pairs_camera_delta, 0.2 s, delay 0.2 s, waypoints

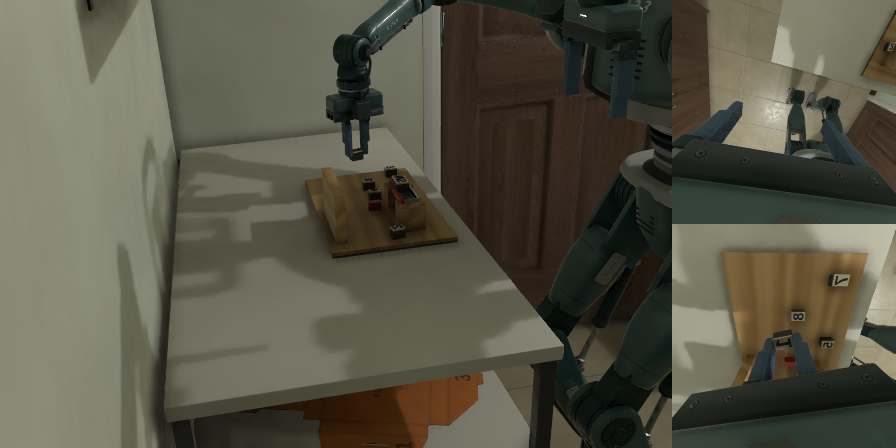R 44 -159 1521, 5 90 43, 92 -22 34, 25. L 341 -169 948, 6 90 42, -20 -41 89, 110. Base. Camera 618, -6 -90 -42

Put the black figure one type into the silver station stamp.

R: position x=+46 y=+17 z=-85 rotation rx=+0.5 ry=+7.3 rz=+3.1 grip=-25 | L: position x=+0 y=+0 z=+0 | base forward=+0 left=+0 turn_left=+0.0
